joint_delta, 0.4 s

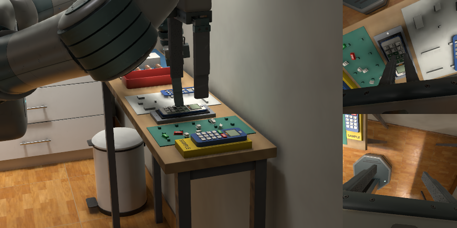R joints 132 67 -100 123 -61 105 -121, 417 -363 255, 0 0 -100, 0 -100 0, 128. L joints 101 36 -101 115 -89 80 65, 556 141 45, 8 -2 -100, 24 97 0, 21. Torso joints 594. Camera 93 -1325 555, 27 90 -34, 95 -30 -3

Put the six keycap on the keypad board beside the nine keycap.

L486460520455531500066500
